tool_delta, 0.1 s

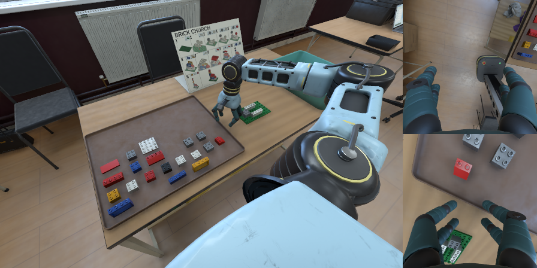R 104 488 493, -2 100 -3, -86 0 51, 43, tips 19 -30 131, 19 29 131, -19 29 131, -19 -29 131. L -483 241 -65, 0 100 0, 72 0 70, 112, tips 19 66 131, 19 -66 131, -19 -66 131, -19 66 131. Head -44 50. Camera 556, 0 77 64, 100 0 0

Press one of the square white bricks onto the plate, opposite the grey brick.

R533512503501498480501t500500500i500500500m500500500r500500500 L500500500500500500500
